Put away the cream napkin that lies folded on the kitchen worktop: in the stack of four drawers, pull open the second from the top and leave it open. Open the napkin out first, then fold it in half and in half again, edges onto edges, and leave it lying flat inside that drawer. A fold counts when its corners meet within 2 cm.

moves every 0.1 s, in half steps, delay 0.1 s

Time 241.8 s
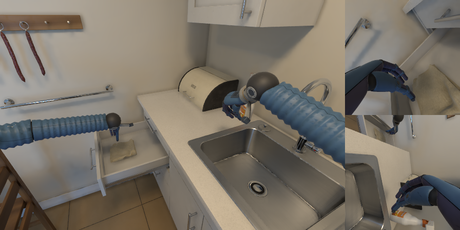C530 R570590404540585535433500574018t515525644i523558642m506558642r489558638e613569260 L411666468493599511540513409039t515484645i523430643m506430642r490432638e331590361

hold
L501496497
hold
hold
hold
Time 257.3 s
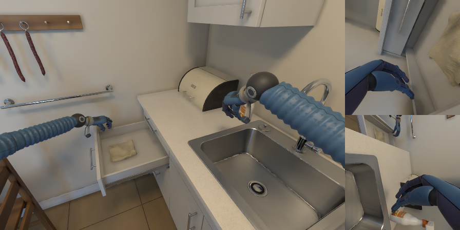C530 R570590405540585535433500574018t515525644i523558642m506558642r489558638e613570260 L380675502499587550418528450025t515479645i523438642m506438642r490438638e319606354

L501494497
hold
hold
L508492493500494500500t500501500i500499500m500499501r500498500
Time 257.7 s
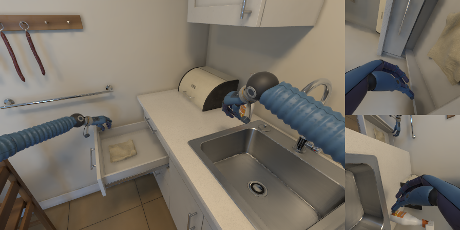C530 R570590405540585535433500574018t515525644i523558642m506558642r489558638e613570260 L380675502501586550417529452025t515479645i523438642m506438642r490438638e319609353

L513490489497488499500t500505500i500495500m500495501r500495500
L522484484494482496500t500506500i500494500m500494500r500494500
L526484478494476494500
L528484478494476494500
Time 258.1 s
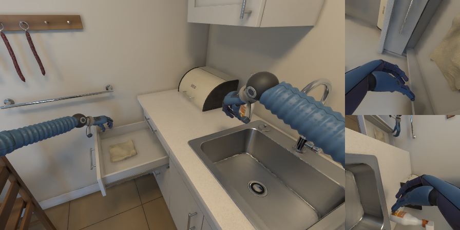C530 R570590404540585535433500574018t515525644i523558642m506558642r489558638e613570260 L383674500498588548423529443035t515483645i523433642m506433642r489433638e318603354

L524486479494478494500
L521488480494480494500
L524488477492478494500e513482506
L527488474491474492500e506506504
